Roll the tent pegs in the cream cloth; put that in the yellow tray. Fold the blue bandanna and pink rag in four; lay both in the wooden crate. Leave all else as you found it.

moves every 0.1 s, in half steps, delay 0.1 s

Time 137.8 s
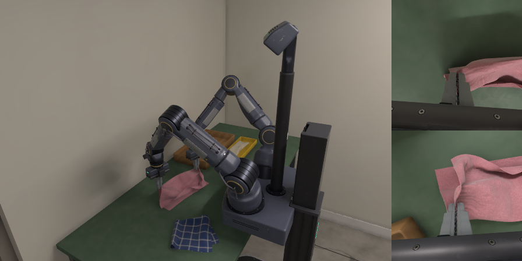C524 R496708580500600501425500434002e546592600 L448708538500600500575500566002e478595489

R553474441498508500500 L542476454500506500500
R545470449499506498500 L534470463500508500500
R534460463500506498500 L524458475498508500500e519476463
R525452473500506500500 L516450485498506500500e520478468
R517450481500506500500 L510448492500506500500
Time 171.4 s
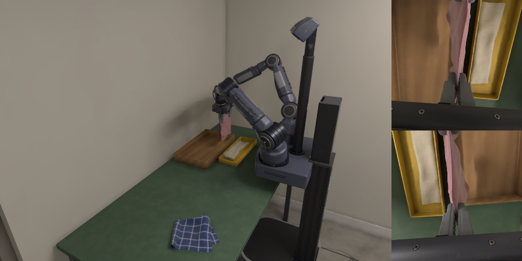C524 R554677704495600493414500550004e623581690 L539678679504600507586500449005e541596599

R495540505506500510500 L495538503507498512500
R494556507507500512500 L492554506509498513500
R490566508507500512500 L486562507507500512500
R483566510506500510500 L481564510506500510500
R471556518504500507500 L472556516504500507500
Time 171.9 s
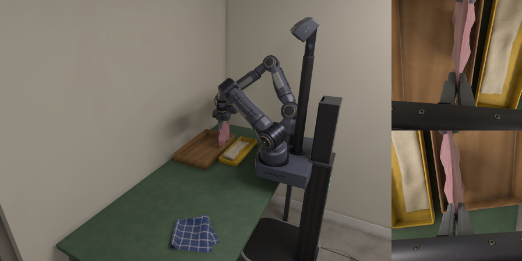C524 R551692706486599498414489550004e621584693 L536692681494599513586512450005e542598602

R459546523504500507500 L458546521504500507500
R450542527506500508500 L449540525504500507500
R448542529506500510500 L446542528506500510500
R447548531506500510500 L444550528506500510500
R447556531506500510500 L446558528507500512500
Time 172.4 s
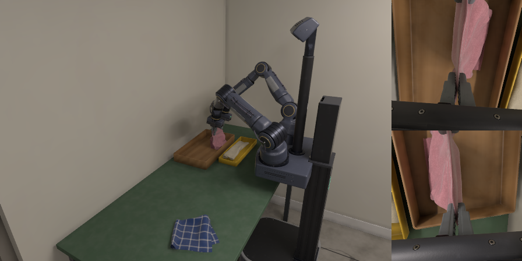C524 R538705714479598502415480549004e610594698 L524705688487598517585520451005e539608609

R448564529507500512500 L444564528507500512500
R450566529507500512500 L446564528507500512500
R455558526507500512500 L453558526507500512500
R461548524508500510500 L460550521506500510500
R472534516504500507500 L470536513504500507500
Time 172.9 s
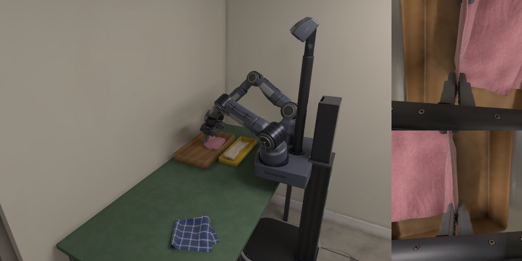C524 R525722722469595508417469547004e598610703 L510722696478595523582531452005e538624616

R484520508503500505500 L482520506503498505500
R495508503 L491508502
L496502499501500502500
hold
R500498498
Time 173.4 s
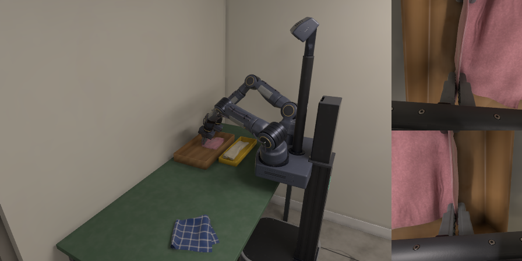C524 R521727723466594509418466547004e595616703 L507727698475594525581534453005e538630619

R500498500502500500518 L501498496500500500517
R498498500 L499498498
R498498500 L496498499
R498498500 L496500499
R496498499 L500498500
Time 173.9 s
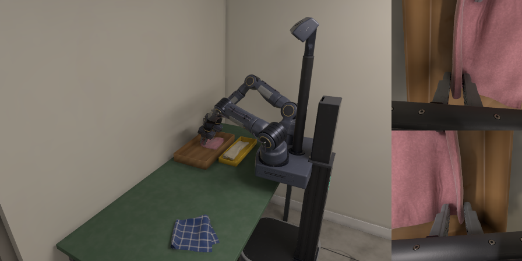C524 R521727724466594510418466546022e594616703 L506727698475594524581534453022e538630619

L500498500
R498496500 L498496500
R496494501 L496496501
R493492502 L493490502
R488482505 L488482505
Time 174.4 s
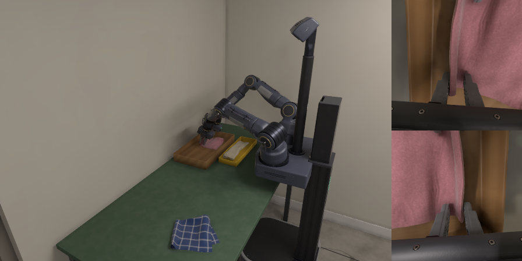C524 R520726725466594510418466546022e594616703 L505726699475594524581534453022e538631619

R484468506 L484468506
R485450505 L484452506
R485438501500500500504 L487438501500500500505
R495436485499498498500 L500436484500498498500
R504440468499496496507 L509440463501496496508
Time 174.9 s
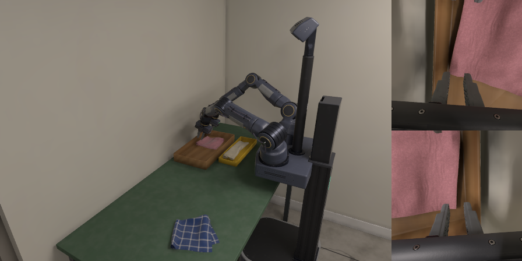C524 R516715726466594509418466546022e596613703 L501715700475594524582534453022e538628618

R511456445499494494500 L517456438499492494500e483440453
R516472426500490492507 L525472420498490491504
R519482412500488492500 L531482405498488489500
R522486407498488489503 L533486397496488489503
R522488407498490489500 L533490397496488491500
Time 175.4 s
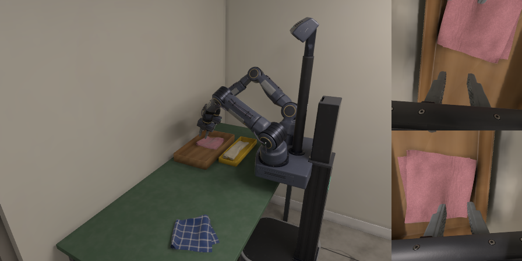C524 R520706708472596506412472539036e597602695 L507706680480595522588528461037e535610604

R522490407498488489504 L533490397496488491503
R523490405498486489500 L536490393496488489500
R520488406498488489503 L535490395496488489504
R521488404496488489500 L535490395496486489500
R523488403496488491504 L533488395496486491503
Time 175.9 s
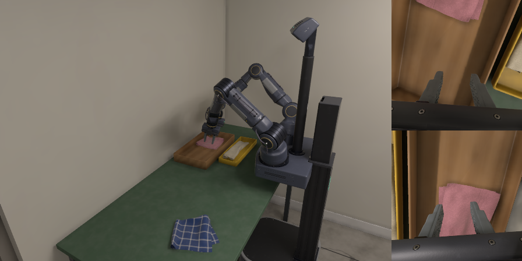C524 R525703682482598502406482529043e596594685 L517703652486598517594518470044e536594587

R522488407496488491500 L533488397496488491500
R522490407496488491503 L535490397495488488504
R523490405496488491500 L535490397494488490500
R523488405496486491504 L535490397494488490503
R522488409496486491500 L534488399494486490500
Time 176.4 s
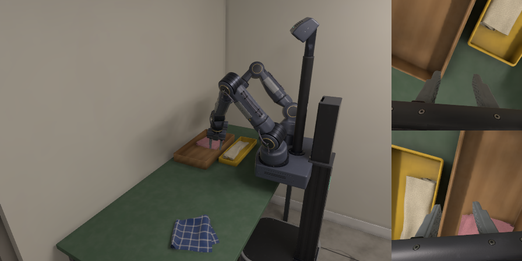C524 R531700656490600497402491519054e594590676 L526700624493599512598509481054e541584568

R522490409496488491500 L534490399494486490500
R520490416496490491500 L532490409496490493500
R519492428496490493500 L527492420496492493500
R514494452497492495500 L519494445497494495500
R509496469 L512496468497496497500
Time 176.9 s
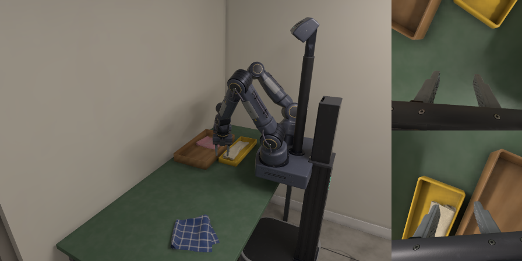C524 R537698634499600494400499508054e590589668 L534698599500600508600501492054e549577551

R505496487 L507498487
R503498497 L505498495
hold
hold
hold
B500504500
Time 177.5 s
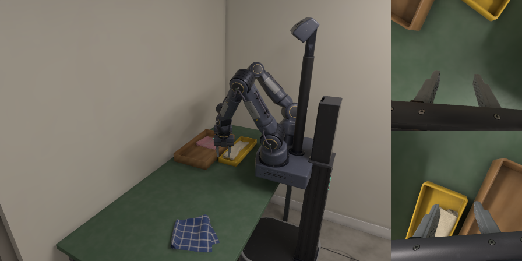C524 R537697632499600493400500507054e590589666 L535698596501600507600500493054e551576548

B499511500
B498518500
B498525500
B498533500
B497540500
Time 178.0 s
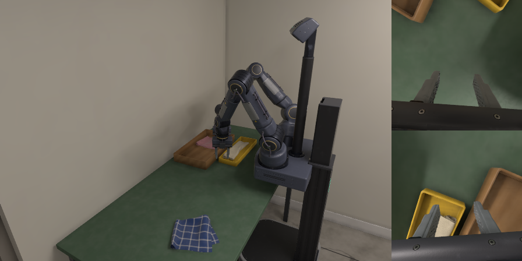C524 R534697625499600493400500507054e587589660 L532697590500600507600500493054e548576542

B497545500
B496550500
B496555501
B495560501
L500500498 B495564500
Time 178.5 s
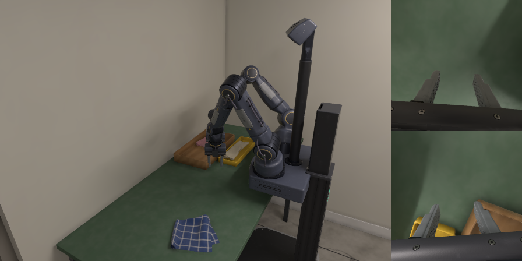C524 R522697602499600493400500507054e575589636 L520697567500600507600500493054e536576519

B495566500
B495569500
B495571501
B495570501
B494570500
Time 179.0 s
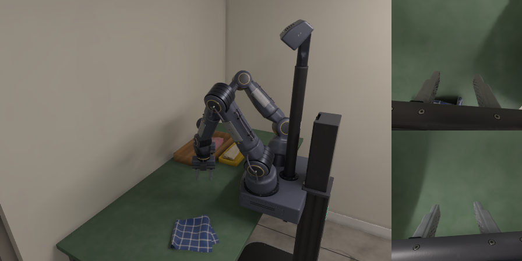C524 R505697568499600493400500507054e558589603 L503698533500600507600500493054e520576486

B494570500
B495567500
B495566500
B495561500
B496556501
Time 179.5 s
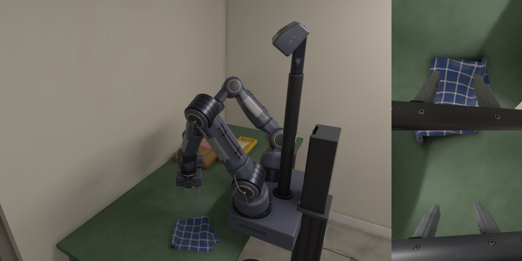C524 R489697534499600493400500507054e541589569 L486698499501600507600500493054e503576452

B496553501
B496548500
B497541500
B498535500
B498527500
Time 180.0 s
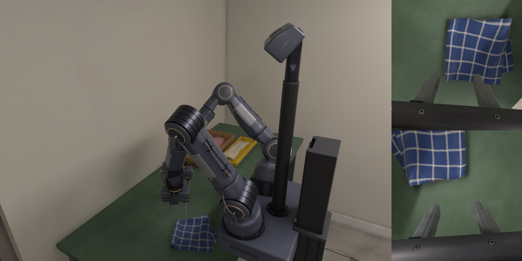C524 R476697509499600493400500507054e529589544 L474698474501600507600500493054e491576427

B498520500
B499512500
B500505500
hold
hold
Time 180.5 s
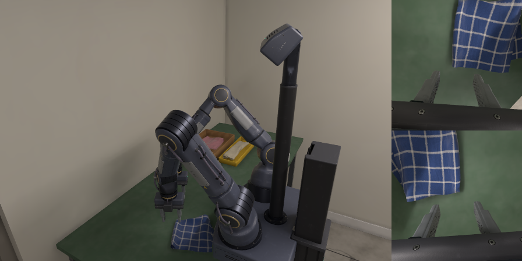C524 R472697501499600493400500507054e525589536 L470698466501600507600500493054e486576418

hold
hold
R502510500 L502510500
R504524501499502498500 L501524502500502498500
R504542499499504494500 L500542502499504494500
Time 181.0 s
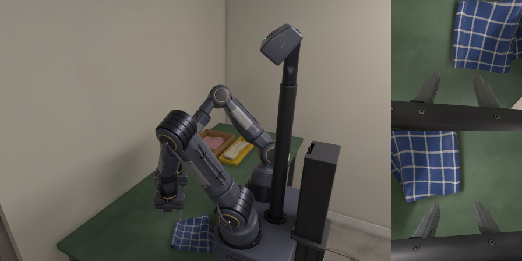C524 R472698501499600493400500507054e524589536 L470698466500600507600500493054e486577419

R503556497499504494500 L496556499499504494500
R501566496499504496500 L498564500499504496500
R502570499 L500568500
R504560501500502498500 L502560500500502498500
R504548501 L502548500
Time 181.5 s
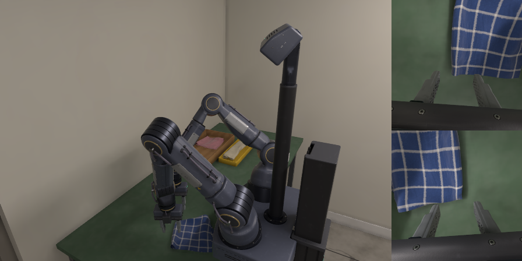C524 R472714500504600493401505510054e515598534 L469714466505600506599495490054e473585428

R502532500 L502532500
R502520500 L502518500
L502506500
hold
hold
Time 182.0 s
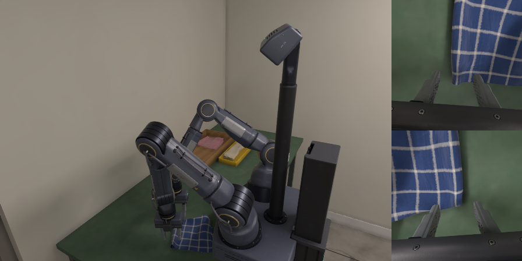C524 R472722501505600493401505510054e511603533 L469722466506600507599495490054e468591434

hold
R504504501 L502504499
R504510499 L503510497
R504518499500502500500 L501518494500502500500
R504524499 L501524494
R504528499500502500500 L501528494500502502500
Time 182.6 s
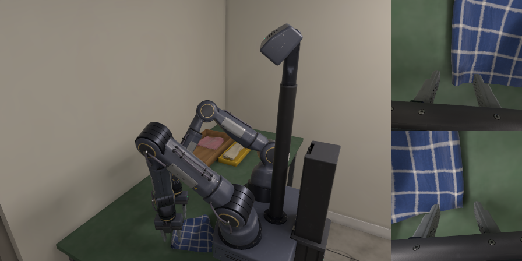C524 R473725500504600493401505511054e510605532 L469725466506600507599495489054e466592436

R504528499 L501528496
R504524499 L500524498
R502518500 L502518499500500500500
R502510500 L502510499
R502506500 L502506500
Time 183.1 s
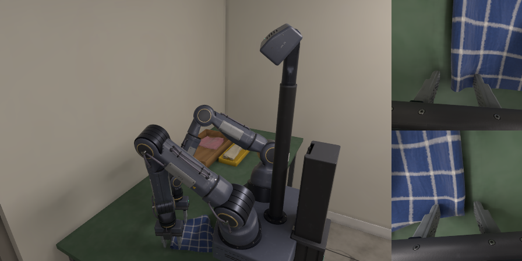C524 R473732500505600493401505512054e507609531 L469732464506600506599495488053e464597443

hold
hold
hold
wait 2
R502506499499502498483 L504508501500500498483
R506506499 L508506500
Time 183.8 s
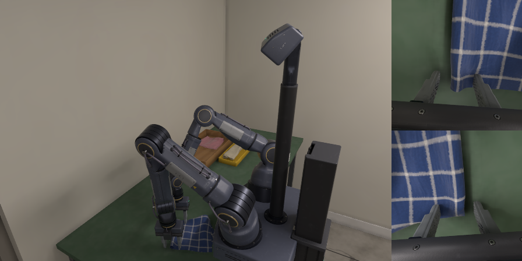C524 R473732500504600493401504512054e507609531 L469732464505600506599496488053e464597444

R513506499499500498460 L513506499500500498460
R519506498500500498462 L517506498
R526506496500500498463 L523506497500502498460
R519506498 L519506498500502500460
R514506501 L511508498500500500490
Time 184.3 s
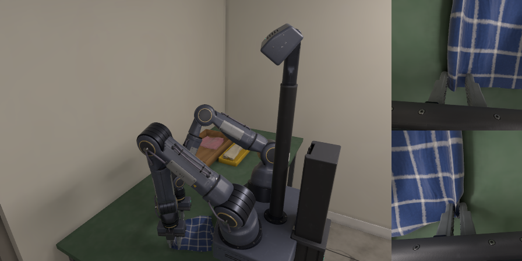C524 R475732500503600493401504512005e508608530 L472732464506600506599495487021e465596446

R512508501 L508508500500500500492
L507508498500500500495
R508506500 L507506498
R508504500 L505504497500500498492
R508502500 L502502499500500500494
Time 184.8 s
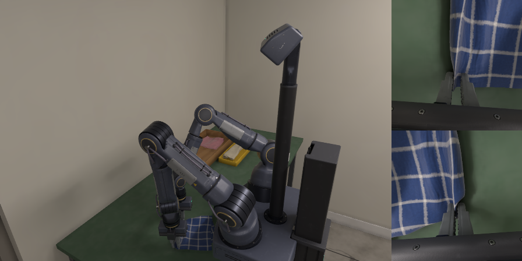C524 R476732500503600493401504512004e508607530 L473732464506600506599495487005e466596448

R506500501 L500502498
R504498501 L502500499
R504496501 L502498499
R504492501 L502492499
R504484501 L504484499
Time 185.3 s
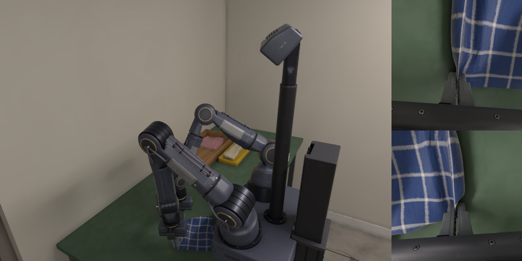C524 R477731500504600493401505513003e509607530 L472731464506600507599495487003e466596448

R506472499499500504500 L507470498501500502500
R508460500499500506500 L509460498503500505500
R508454500499500506500 L508456500502500507500
R508456500499500504500 L508456500
R506468499 L506468499500500502500
